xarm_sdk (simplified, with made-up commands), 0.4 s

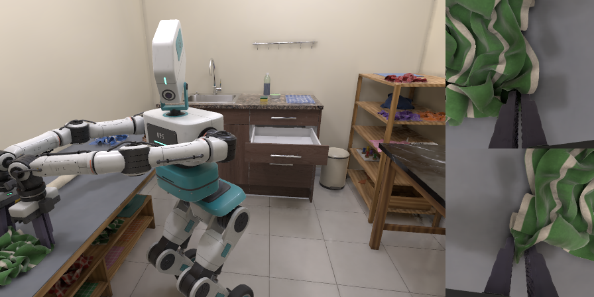R 664 -159 797, 15 -7 -99, 82 57 9, 16. L 586 -8 794, 1 1 -100, -82 -57 -1, 6. Base. Camera 679 865 1351, -66 -66 -35, -70 72 -2
right.set_servo_cartesian([664.3, -158.6, 796.5, 174.9, 8.1, 123.9])
right.set_gripper_position(108)
left.set_servo_cartesian([585.8, -7.8, 794.2, -179.4, 0.0, -55.4])
left.set_gripper_position(37)
base.move(0.0, 0.0, 0.0)

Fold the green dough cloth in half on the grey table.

right.set_servo_cartesian([664.0, -158.2, 796.2, 174.9, 8.0, 124.0])
right.set_gripper_position(14)
left.set_servo_cartesian([588.8, -5.9, 792.3, -179.8, 0.0, -55.4])
left.set_gripper_position(5)
